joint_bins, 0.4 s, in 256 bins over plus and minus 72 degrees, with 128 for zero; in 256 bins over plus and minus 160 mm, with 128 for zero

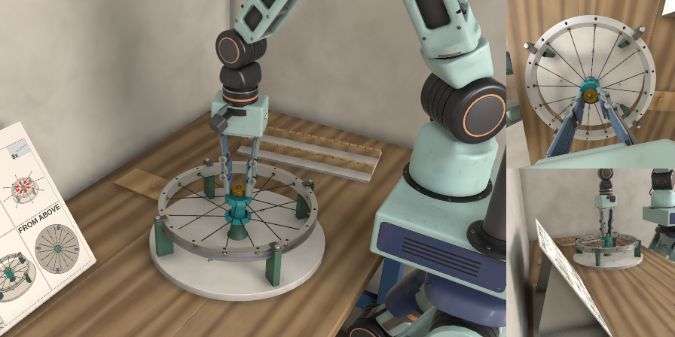R joints -45 25 -35 127 24 35 63, 395 91 139, 0 -1 -100, 95 32 0, 29. Torso joints 358. Base. Camera -100 918 752, 42 -75 -51, -86 -50 3

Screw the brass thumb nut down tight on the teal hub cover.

128 128 128 128 128 128 128 103 128 128 128 128
